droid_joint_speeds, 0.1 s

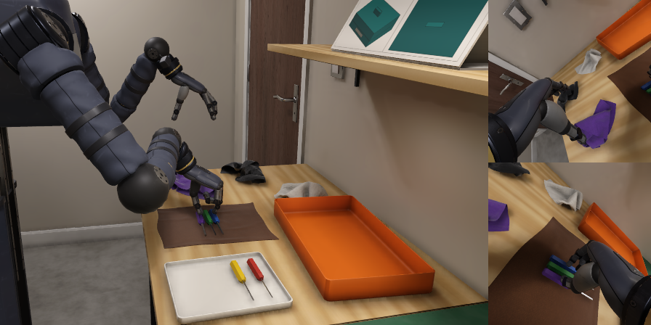R joints 36 19 -80 108 2 -88 79, 421 8 33, 0 0 -100, 100 2 0, 11, tips 15 28 124, 16 66 126, 6 43 73, -10 40 65, -21 39 59. L joints 12 31 -2 142 29 -110 27, 413 252 239, 0 0 -100, -100 0 0, 96, tips 15 12 123, 21 -106 124, 4 -106 125, -13 -107 122, -28 -104 102. Torso joints 773. Base. Camera 265 -1173 520, 20 94 -28, 98 -20 2

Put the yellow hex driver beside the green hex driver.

[0.02, 0.00, 0.02, 0.04, 0.02, -0.05, -0.02, 0.89, 0.000, 0.000, 0.000, 0.000, 0.000, 0.000, 0.000, 0.000, 0.000, 0.000, 0.000, 0.000, 0.000, 0.000, 0.000, 0.00, 0.00, 0.00, 0.00, 0.00, 0.00, 0.00, 0.00, 0.000, 0.000, 0.000, 0.000, 0.000, 0.000, 0.000, 0.000, 0.000, 0.000, 0.000, 0.000, 0.000, 0.000, 0.000, 0.000, 0.000, 0.000, 0.00]
